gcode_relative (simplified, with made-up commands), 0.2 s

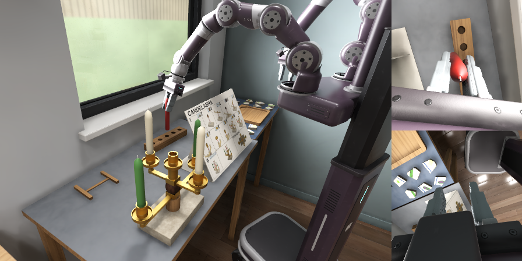R 320 -122 320, 0 -1 -100, -98 -18 0, 40. L 494 474 206, 0 34 -94, 100 2 1, 23. Base. Camera -378 936 582, 73 -52 -44, -57 -82 5

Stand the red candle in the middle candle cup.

T1 G91 G1 X0.0 Y0.4 Z0.0
T2 G91 G1 X-42.2 Y19.6 Z16.8 A0.0 B-0.2 C0.4 S0.0
